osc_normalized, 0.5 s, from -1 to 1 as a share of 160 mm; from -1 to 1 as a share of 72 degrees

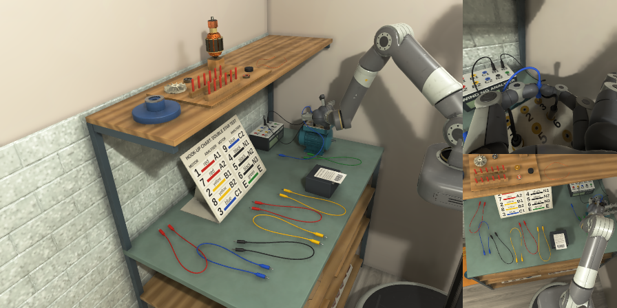R 699 -404 182, 71 -65 -28, -66 -75 6, 2, tips 0 -15 158, 30 123 158, 0 10 161, -30 126 155. Base. Camera 160 1200 910, 47 -73 -49, -86 -51 -6

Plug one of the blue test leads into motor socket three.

[-0.040, 0.027, -0.014, 0.000, 0.000, 0.000, 1.00, 0.000, 0.000, 0.000, 0.000, 0.000, 0.000, 0.000, 0.000, 0.000, 0.000, 0.000, 0.000, 0.000, 0.000, 0.000]
